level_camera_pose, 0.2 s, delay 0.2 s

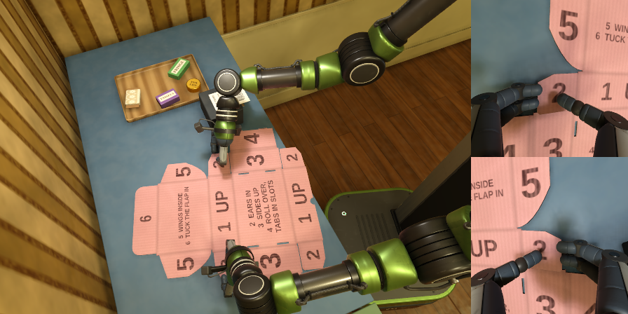R -82 901 546, -24 95 -20, -15 16 98, 22, tips 0 -19 130, 12 18 130, -12 22 133. L -48 901 209, -27 95 15, -5 -17 98, 22, tips 0 19 129, 12 -18 131, -12 -22 133. Base. Camera 921, -3 86 52, 100 3 0
R479725386476595480485516598022t500500500i500500500m500500500 L488725302473595515495483598022t500500500i500500500m500500500 B500500500

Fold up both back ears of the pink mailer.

R480717381478593471484526595019i500500499m500492496 L488717308472593524497474597019m500508496
